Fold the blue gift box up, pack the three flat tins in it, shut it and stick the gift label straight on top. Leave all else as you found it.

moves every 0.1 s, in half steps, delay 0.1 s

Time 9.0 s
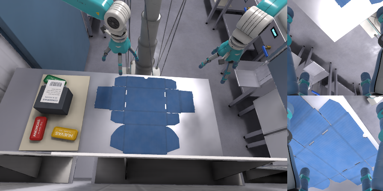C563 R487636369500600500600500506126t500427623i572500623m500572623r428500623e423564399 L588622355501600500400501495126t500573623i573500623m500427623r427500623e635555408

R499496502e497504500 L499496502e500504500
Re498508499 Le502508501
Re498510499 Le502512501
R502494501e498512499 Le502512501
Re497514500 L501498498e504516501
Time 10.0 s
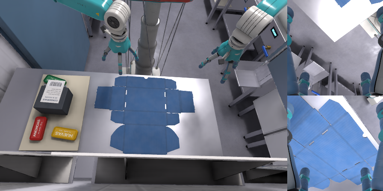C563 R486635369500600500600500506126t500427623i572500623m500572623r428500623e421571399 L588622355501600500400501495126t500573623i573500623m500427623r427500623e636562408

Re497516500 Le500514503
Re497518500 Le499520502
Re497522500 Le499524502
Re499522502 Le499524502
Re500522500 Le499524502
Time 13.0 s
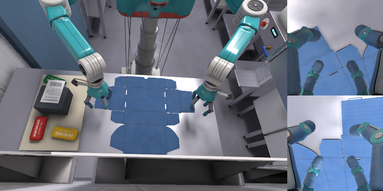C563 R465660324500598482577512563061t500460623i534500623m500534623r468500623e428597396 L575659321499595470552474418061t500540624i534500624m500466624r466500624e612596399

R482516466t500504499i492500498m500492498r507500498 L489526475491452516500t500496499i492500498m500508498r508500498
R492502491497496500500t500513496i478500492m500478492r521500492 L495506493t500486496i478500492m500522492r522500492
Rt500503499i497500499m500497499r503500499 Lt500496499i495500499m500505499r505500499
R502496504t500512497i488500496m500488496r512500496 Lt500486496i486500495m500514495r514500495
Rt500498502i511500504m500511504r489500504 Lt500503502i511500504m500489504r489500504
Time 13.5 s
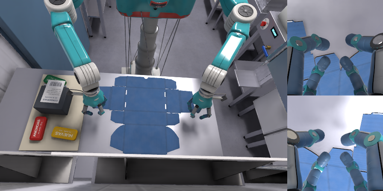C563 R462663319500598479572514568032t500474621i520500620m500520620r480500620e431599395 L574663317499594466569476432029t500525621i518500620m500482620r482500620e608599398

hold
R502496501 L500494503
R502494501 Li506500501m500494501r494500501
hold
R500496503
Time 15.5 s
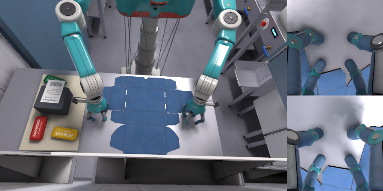C563 R463677318499598479572515568046t500470623i529500623m500529623r470500623e437607395 L573676316499594466570476432046t500531623i528500622m500471622r470500623e599607399

R500500534e457488511 L500498534i505500502m500496502
R500500547m500503501 L501498548503500500500
R501500558i503500501 L502500559506500500500i506500502
R501500567m500503501 L501500567507500501500i505500501m500497501
R502500575i503500500m500503501 L502502575510500501500
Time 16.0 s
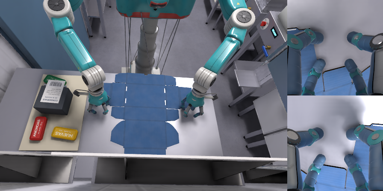C563 R463677330499598479572515568046t500470623i529500623m500529623r470500623e424604399 L573676328499595468570478432048t500531623i530500624m500469624r470500623e615604401

R501500577i504500500m500504501 L503502576511500499500m500497500
R500500574 L502502575511500499500
R500500568 L501502567511500499500m500498500
R501500558 L505502556511500499500
R501500543i501500501 L506500542
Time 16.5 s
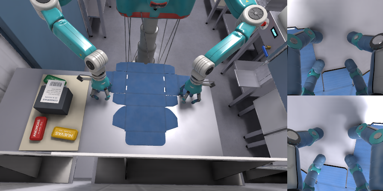C563 R464677348499598479572515568047t500470623i532500623m500530623r470500623e412602405 L573676345500597477569484430049t500531623i531500624m500468623r470500623e625602403

R498498524i500500501 L505498525504500501500m500499500
R496494507m500503501 L506494505503500500500i502500500m500500499
R495474496e498482499 L504474495m500501500
R500442494i499500500m500501500e497464497 L498442496i499500500
R503438500m500499500 L496438499i498500500
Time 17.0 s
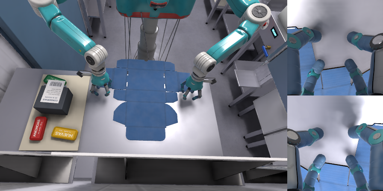C563 R463669349499598479572515568050t500470623i532500624m500533624r470500623e411598406 L574669347500598479570485430049t500531623i533500624m500469623r470500623e627599404

R503464503m500498499 L499464502i497500500m500501500
hold
hold
R502498501m500499500
Lt500487502i492500502m500507502r485500501
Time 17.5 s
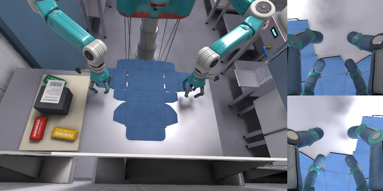C563 R464667349499598479572515568048t500470623i531500624m500531623r470500623e410596406 L574667347500598479570485430048t500531623i531500624m500469623r470500623e627597404

Lt500489503r482500502
Lt500487501m500508501r482500501
Lt500486497i492500500m500508501r482500499
Lt500488497i490500499m500509500r482500498
Li490500499m500509500r482500497
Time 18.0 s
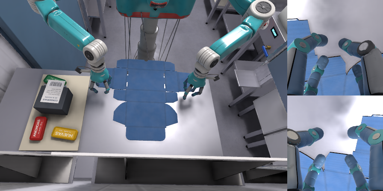C563 R464667349499598479572515568047t500470623i531500624m500530623r470500623e410596406 L574667347500598479569485430019t500511624i520500626m500479626r445500624e627597404

Li489500498m500511498r482500496
Li491500498m500510498r482500494
Lm500507498r482500493
Li497500499r484500492
Lr487500493
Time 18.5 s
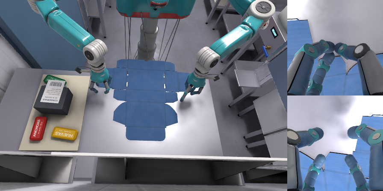C563 R464667349499598479572515568047t500470623i531500624m500530623r470500623e410596406 L574667347500598479569485430004t500508623i509500624m500491624r419500617e627597404

Lr490500495
Lr493500496
R529498522504500498500 L507498498503514500500r494500497
R581498559514500499500 L521502491508538496500r494500496
R616496583518500500500 L530506486511554496500
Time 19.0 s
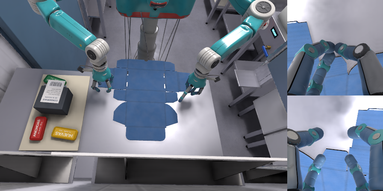C563 R472667355500599484572511569047t500470623i531500624m500530623r470500623e414597403 L575667346499598482559487421004t500508623i509500624m500491624r407500610e627597404

R623496584518500500500 L534506484511560496500r495500496
R616498577518500500500 L533506486510560498500
R606500566516500500500e578514467 L529504485510556501500
R596502550511500499500e576512472 L527504486509552502500
R590504537507500498500e573514478 L525504489506548502500
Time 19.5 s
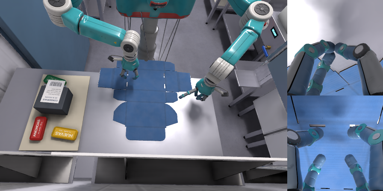C563 R502668374500600498572501570047t500470623i531500624m500530623r470500623e433601394 L584670342493600495511496401004t500508623i509500624m500491624r403500607e626599404

R581512525 L522502493504542501500r499500499
R578526516 L519500493503536503500
R561536512500500500500 L516502493503532503500
R533534507 L512502495503524503500
R513526503 L508498496502516501500
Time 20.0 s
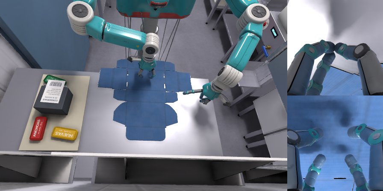C563 R519676378500600500572500570047t500470623i531500624m500530623r470500623e449607392 L589671340490599502478500403004t500508623i509500624m500491624r403500607e624602403

R503518503497500500500 L504496498500510500500
R502508504487500500500
R499504507474500499500i499500500
R499504507466500500500r499500500 L500498500500500500500
R499504507465500501500i498500500
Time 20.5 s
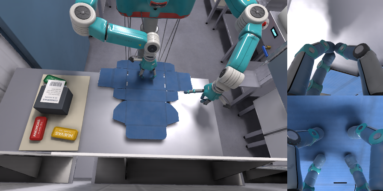C563 R520677379500598481572514568047t500470623i532500623m500530623r470500623e450607392 L589671340490599502475500403004t500508623i509500624m500491624r403500607e623602403

R499504507465500501500
R498504506466500500500
R498504506466500500500 L497498500
R498506506465500501500i497500500r498500500 L492500501502500501500
R497504503473500501500 L473502501502500507500
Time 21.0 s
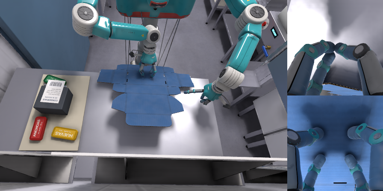C563 R520677380499589454572533562047t500470623i531500623m500530623r470500623e452608392 L588671340489599503475500403004t500508623i509500624m500491624r403500607e623602403

R498504499487500500500 L446508502502500513500
Rm500501501r499500501 L422512502503500515500
Rt500499500 L409514502506500518500
L414514503506500518500r498500499
L432510503504500514500r497500498
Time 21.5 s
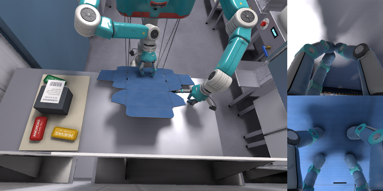C563 R520677380500586449572536560047t500470623i530500623m500530623r469500623e453609392 L569675340475597507475500403004t500508623i509500624m500491624r402500607e612607401

R498504496502500501500 L458502503501500508500r497500497
R498502496504500501500 L482490503r500500499
R498504493510500501500i499500501 L495484503r499500499
R498506493516500500500i501500500 L500482503r497500497
R498508493520500501500t500499501m500501500 L500486503
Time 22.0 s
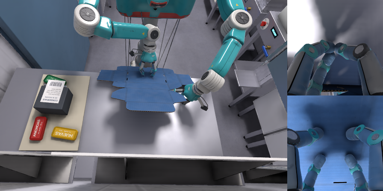C563 R520676380500590456572531563048t500470622i529500623m500531624r470500623e452608392 L563673341472596507475500403004t500508623i509500624m500491624r403500608e610607400

R498510490524500499500 L500490503r497500497
R498512487528500501500i501500500m500500499 L499496504
R498514487534500500500r498500502 L499502504r497500497
R498516487530500499500 L499502504r497500497
Rt500499502 Lr497500497
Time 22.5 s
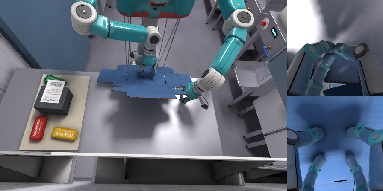C563 R520676379500597476572517567048t500470622i530500623m500531623r471500623e450606392 L563673342472596507475500403004t500508623i509500624m500491624r407500611e611607400

Lr497500497
Rr497500502 L500498500r497500497
Lr498500497
Rr496500502 Lr498500497
Rt500498501 L500496500r496500496
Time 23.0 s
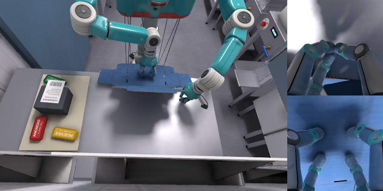C563 R520676379500597476572517567047t500470623i530500623m500531623r471500623e450606392 L563673342473596507475500403004t500508623i509500624m500491624r411500613e611607401

R497516495506500500500 L500496500500502500500r492500494
R495516493518500500500 L500498503498502496500
R496518492530498499500r495500502 L500500506496502492500r491500493
R496518492533498499500 L500500503496510486500r491500492
R496518492530500499500 L498496496496518483500r490500491
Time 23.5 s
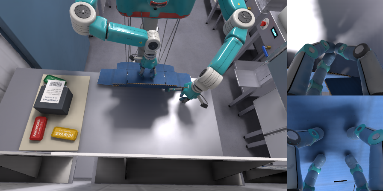C563 R520676379500600490572507569047t500470623i530500623m500531623r471500623e450607392 L564674343480598506473500404004t500508623i509500624m500491624r407500611e611606400

R498516487521500500500 L495494496496518486500r490500491
R497514479t500497501r494500502 L494494500495514490500
R495510469 L496490502495512493500r496500496
R494510464500500500500r492500502e510498498 L493488505497510495500r499500498
R494508476486500501500r491500502 L494488510498506493500r498500497
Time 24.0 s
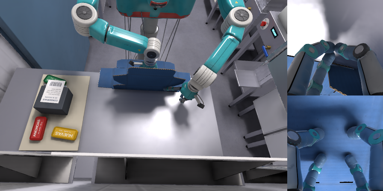C563 R520677373500600499572501570047t500470623i531500623m500531623r472500623e452607392 L563672342490599504463500407004t500508623i509500624m500491624r405500610e607603399

R495504493467500501500 L497488516496504492500r495500495
R495502503452500501500t500501500 L498488521496504489500
R493502505441500502500m500499501r502500499 L498490527496502486500
R495502506438500502500t500502499i499500501r505500498 L498496527498502490500
R496504507441500502500 L501500527498504496500
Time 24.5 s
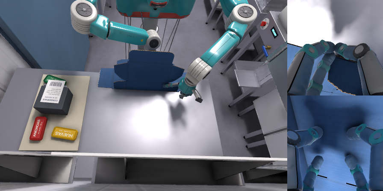C563 R520675373499588453571533562046t500469623i529500622m500529622r467500624e451604391 L562670347499600500462500407004t500508623i509500624m500491624r405500610e610600399

R496504507443500502500i501500502m500501502 L501504527
R495504509448500500500 L501508527r495500495
R498504509456500499500i504500503m500505503r501500500 L501512527501502498500r495500495
R498506506465500501500 L501514527501500498500
R497506503476500501500i506500502m500507502 L503512524500498500500
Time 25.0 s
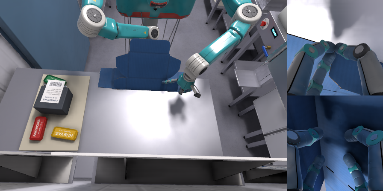C563 R520674375500565424571554545044t500470623i526500623m500526623r469500623e458610392 L563672353499600500463500407004t500508623i509500624m500491624r403500608e615600400

R497508500i507500502 L503510518500496500500
R497508495513502500500i508500502m500508502 L504500498501494498500
R496506489536502501500i509500502m500509502 L507488477501496498500
R494508485557500501500i510500502m500510502 L504484464500498497500
R496512483574500500500i510500502m500511502 L502490460
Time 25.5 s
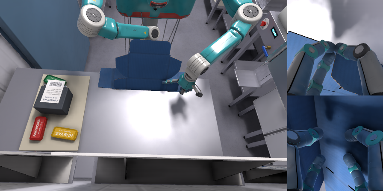C563 R520675373499583444571540558044t500470623i527500623m500527622r469500623e454607392 L564670349500600500468500405004t500508623i509500624m500491624r401500605e613599400

R494514485582502499500i511500502 L501498462
R498518487582500499500i512500502m500512503 L498502462
R498512493565500497500m500512503 L503506466498500499500
R498502496542500497500i512500502m500513503 L509508471497498497500
R499492492523500498500i510500502 L522510480497492495500
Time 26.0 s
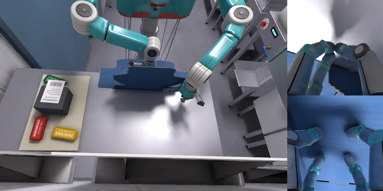C563 R519677371500600498572502570052t500470623i536500624m500535625r469500623e452605391 L565672340501600500469500405004t500508623i509500624m500491624r401500606e604602398

R500484484510500498500 L536508491496488492500
R501486474i495500499m500498499 L547502500496484486500
R497498469i492500498m500493498 L549496510497480485500
R498512477m500492498 L548490517497478485500
R501520493m500494499 L546486520497480485500
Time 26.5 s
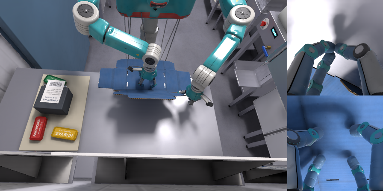C563 R519677365501600500572499570050t500470623i532500623m500533623r469500623e454605391 L578672341514599499486500401004t500508623i509500624m500491624r401500606e610600399

R502514501i498500500 L531488516496488489500
L511494509498496496500
R499508502m500498500
Ri498500500
hold
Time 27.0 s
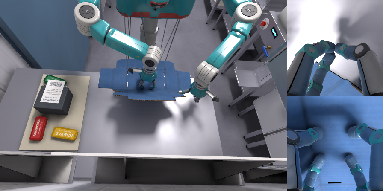C563 R520677365501600500572499570049t500469623i532500623m500532623r470500623e454606391 L581672343517598498490500401004t500508623i509500624m500491624r401500606e613598399

Rm500497500 L500498500
L499500504500494497500
L497502516501480493500
Ri497500501r500500501 L498500530501474490500
L505492544500478494500
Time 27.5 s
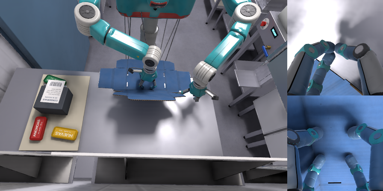C563 R520677365501600500572499570049t500469623i531500623m500532623r470500623e454606391 L580672346522598500501500400004t500508623i509500624m500491624r401500606e612598399

Rm500496500 L505484559500478500500
Rm500499500 L493478576500472506500
Rm500501500 L474476583501470508500
Rr499500500 L455480575499470510500
Ri496500500 L441488557499470510500
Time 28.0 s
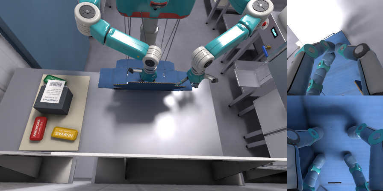C563 R520677365500600500572500570047t500469623i531500623m500530623r470500623e454606391 L576668364517599504526499404004t500508623i509500624m500491624r402500607e624594402

L432494537498474509500
L433502517498478509500e463504487
L440510496498478509500e462508489
L449516480498482506500e458518491
L459520471499490504500
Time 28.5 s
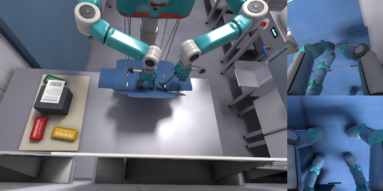C563 R520677365500600500572500570047t500469623i531500623m500530623r469500623e454606391 L558670367508600504547500412004t500508623i509500624m500491624r402500607e615596400

L478514476
Rr500500501 L501498498500502500500r498500498
L525478514500508497500
Ri496500500 L549466513501514496500
L565468500504520493500
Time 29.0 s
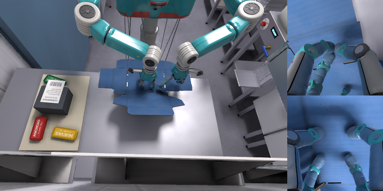C563 R520677365500600500572500570047t500469623i531500623m500530623r469500623e454606391 L562667367509599504543500410004t500508623i509500624m500491624r400500605e617595400

L571480481505524491500
R499508502500500500500 L567492486504520493500
L558500515498506499500
L549506560495490506500
L537512608493476515500
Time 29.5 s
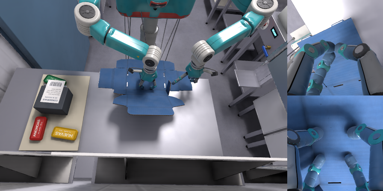C563 R520677365500600500572500570047t500469623i531500623m500530623r470500623e454606391 L579666373511599503537499407004t500508623i509500624m500491624r400500605e631592405

L524516633493472520500
L504520632495482522500
L485528623493492520500
L467538619493498518500e525536524
L454546610494502516500
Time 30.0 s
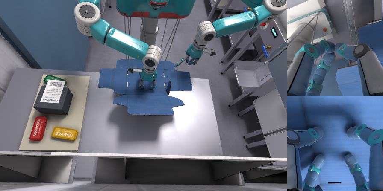C563 R520677365500600500572500570047t500469623i531500623m500530623r470500623e454606391 L577673404494600496547500412004t500508623i509500624m500491624r400500605e648597417

Ri495500499r499500500 L444554600494504516500
L452546572495504512500
L475522536
Ri497500500 L494504508499500502500
Ri501500500
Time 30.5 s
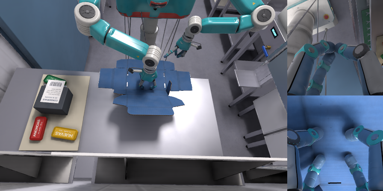C563 R520677365501600500572500570047t500470623i527500623m500530623r470500623e454606391 L568683419485599493545500411004t500508623i509500624m500491624r400500605e645611418

Ri503500501r499500501
Ri504500501m500501501 L490510502
Ri504500501 L472536508499502502500
Ri505500501 L457554508e457554489
Ri505500501 L452554501e449550486
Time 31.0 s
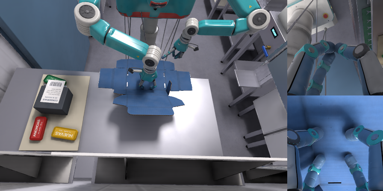C563 R520677365501600500572500570047t500470623i528500623m500530623r470500623e454606391 L561691420484598492544500410004t500508623i509500624m500491624r400500605e640618417

Rt500500501i505500501 L453538481e452532483
Ri505500501 L458516451e457510479
Ri505500501 L466492447e468492478
L484466481e487480484
Rm500502501 L494446500500498500500r500500499
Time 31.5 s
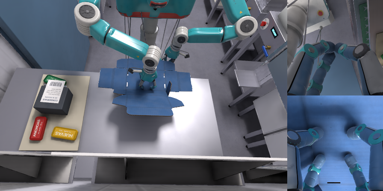C563 R520677364500600499572500570047t500469624i531500623m500530623r470500623e454606391 L553692413485599492544500410004t500508623i509500624m500491624r401500606e631620412

L500436500501496498500
R498510506m500503501 L501434490
L499436476501496498500r494500494
Rr501500500 L500442463501496498500r494500494
Rt500500499i503500502 L502454452501496498500r494500495e498456487
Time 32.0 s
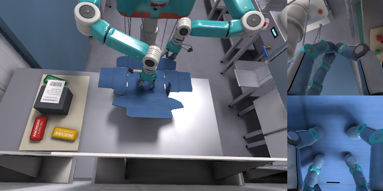C563 R520677364501600500572499570047t500470624i531500622m500529623r469500624e454606391 L553677409487599493546500411004t500508623i509500624m500491624r406500611e631611408

Rm500504501 L501466446501496496500r494500494
Rr501500499 L501476443504496493500
Rm500504501 L501488446506496490500r496500496
L501496449506496487500r499500498
L502500460506498487500r500500499
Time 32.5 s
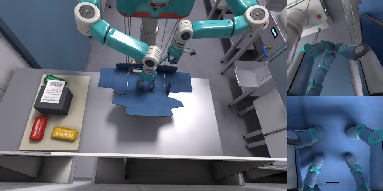C563 R520677364501600500572500570048t500470623i530500623m500531623r470500623e454606391 L553673395496600498547500412004t500508623i509500624m500491624r406500610e626604404

L502498479504498493500r500500499
L503498503499496502500r496500497
Ri505500502 L502496528494496510500
Rm500502501 L501500545493498515500r495500496
L499506557493498515500r495500495
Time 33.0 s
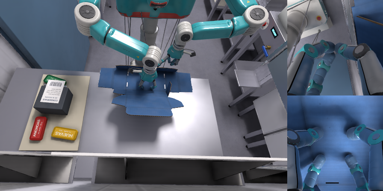C563 R520677364500600500572500570048t500470623i530500623m500531623r470500623e454606391 L553673399492600496547500412004t500508623i509500624m500491624r404500608e628605405

L502512557495498509500r495500495
L504514545499502504500
Ri506500502 L521510531503504497500r496500496e512502508
L548502517506504487500r498500498e519480506
L581492506511504475500r498500499
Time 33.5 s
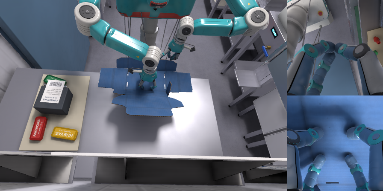C563 R520677364500600500572500570048t500470623i530500623m500531623r470500623e454606391 L561676409494600497545500411004t500508623i509500624m500491624r403500607e633607408

L611482499517504465500
L602480497518504466500
L555488497
Ri507500502m500501501 L513496500
L500498500500500497500
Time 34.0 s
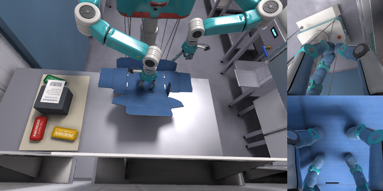C563 R520677364500600500572499570048t500470623i530500623m500531623r470500623e454606391 L577673409512599506543500410004t500508623i509500624m500491624r401500606e640599411

hold
L499498502500500500500
hold
hold
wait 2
Ri508500502 L504494483500504500500
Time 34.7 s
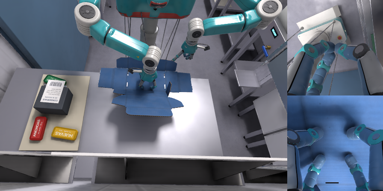C563 R520677364501600500572499570048t500470623i530500623m500531623r470500623e454606391 L577673409512599506543500410004t500508623i509500624m500491624r401500606e640599411

L510490461500508500500
L513488445499512502500
L509488437499516502500
L494488427499522502500r500500499e480486486
L474488423499526502500e461488475
